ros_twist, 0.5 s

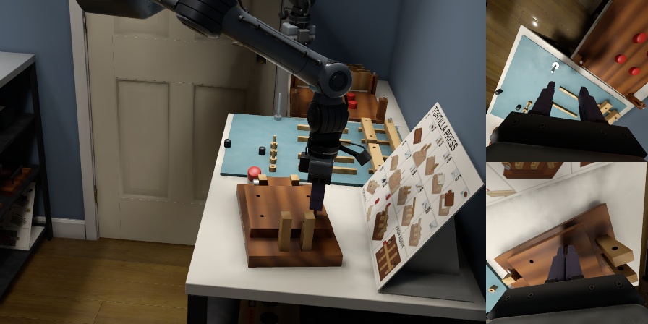R 580 -336 93, 0 0 -100, 8 -100 0, 7. L 399 329 201, 0 0 -100, 82 57 0, 46. Base. Camera 684 -1498 759, -21 87 -45, 96 26 5

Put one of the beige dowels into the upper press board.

right_twist: {linear: {x: -0.003, y: 0.002, z: -0.024}, angular: {x: 0.00, y: 0.00, z: 0.00}}
right_gripper: {position: 0.000}
left_twist: {linear: {x: 0.000, y: 0.000, z: 0.000}, angular: {x: 0.00, y: 0.00, z: 0.00}}
left_gripper: {position: 0.046}
cmd_vel: {linear: {x: 0.000, y: 0.000}, angular: {z: 0.000}}
